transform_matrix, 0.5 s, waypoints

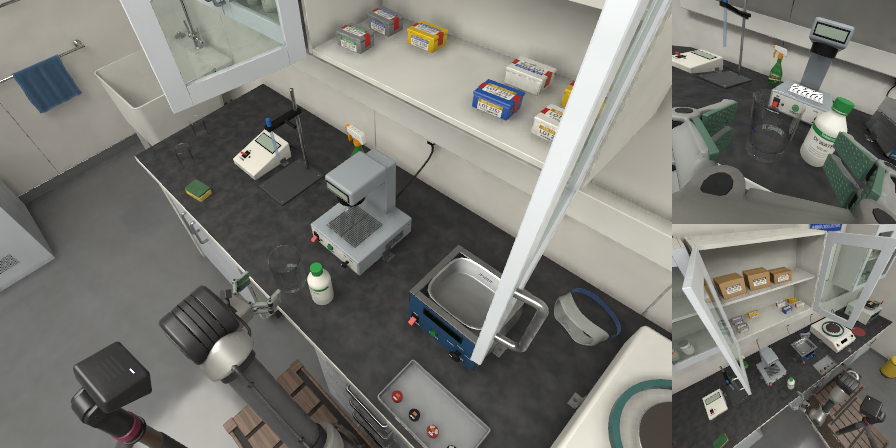R 437 451 142, 95 23 -23, 24 -97 0, 112. Camera 231 -255 1219, 37 52 -77, 73 -67 -10
matrix: 0.223 0.237 0.946 0.437 0.051 -0.971 0.232 0.451 0.974 -0.003 -0.228 0.142; gripper: 0.112

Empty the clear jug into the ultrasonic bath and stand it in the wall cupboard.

matrix: 0.220 0.250 0.943 0.433 0.048 -0.968 0.246 0.462 0.974 -0.009 -0.225 0.131
